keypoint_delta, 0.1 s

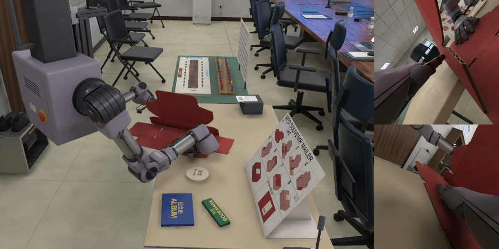R 5 928 1391, -15 95 27, -52 -31 79, 30, tips 55 104 75, 30 143 97, 5 154 101, -20 144 98, -44 123 85. L -73 876 1677, 50 86 9, -81 42 41, 40, tips 78 -93 72, 30 -142 99, 5 -154 102, -20 -145 97, -45 -123 84. Base. Camera 1664, 1 47 88, 100 -1 0

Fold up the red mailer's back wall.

R497513500499498492514513470t500500500i498488512m500482517r501494506l500501499 L478508517512490517504494520t496498501i500497497m500500500r500499499l500499499 B500500500
